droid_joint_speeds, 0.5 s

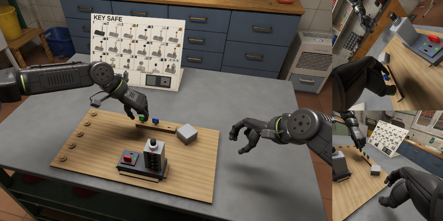R joints 114 71 -123 103 121 -40 -3, 509 -267 141, -17 37 -92, 91 42 0, 34, tips 12 16 104, 20 63 105, 5 63 105, -8 34 55, -18 33 50. L joints 90 30 -100 78 117 -49 -57, 582 50 94, 15 0 -99, 1 100 0, 18, tips 13 -18 104, 12 -61 105, 6 -36 62, -9 -34 55, -18 -33 50. Torso joints 723. Base. Camera 82 -174 638, 70 18 -69, 24 -97 -1

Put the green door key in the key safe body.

[0.00, 0.00, 0.00, 0.00, 0.00, 0.00, 0.00, 0.58, 0.000, 0.000, 0.000, 0.000, 0.000, 0.000, 0.000, 0.000, 0.000, 0.000, 0.000, 0.000, 0.000, 0.000, 0.000, -0.07, -0.12, 0.09, -0.30, 0.05, -0.10, -0.18, 0.78, 0.000, 0.000, 0.000, 0.000, 0.000, 0.000, 0.000, 0.000, 0.000, 0.000, 0.000, 0.000, 0.000, 0.000, 0.000, 0.000, 0.000, 0.000, 0.000]
